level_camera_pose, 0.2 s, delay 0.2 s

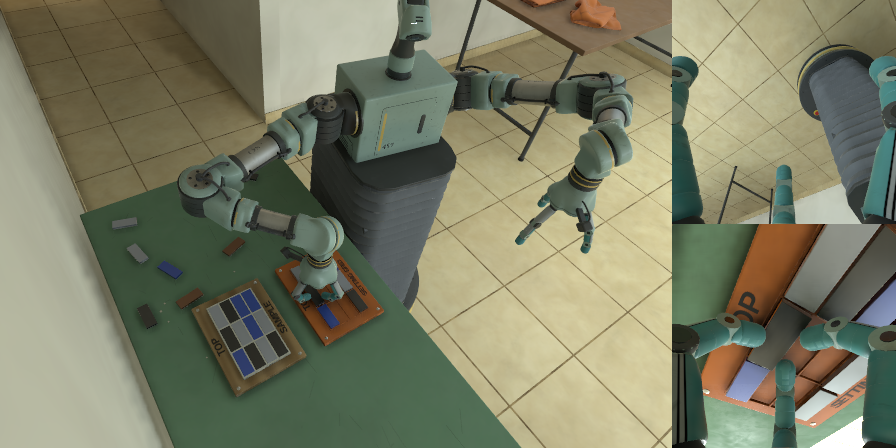R 30 1009 621, 0 100 0, 84 0 55, 31, tips 0 -25 133, 19 12 132, -19 12 132. L 540 753 656, 0 100 0, -91 0 -41, 142, tips 0 82 147, 71 -41 147, -71 -41 147. Base. Camera 1830, 6 76 65, 100 -8 0
R508752405500600500584500555031t500500500i500500500m500500500 L635688414500600500409500459142t500500500i500500500m500500500 B500500500

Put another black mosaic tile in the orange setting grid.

R508753405500600500584500555040t500497500i505502501m495502501
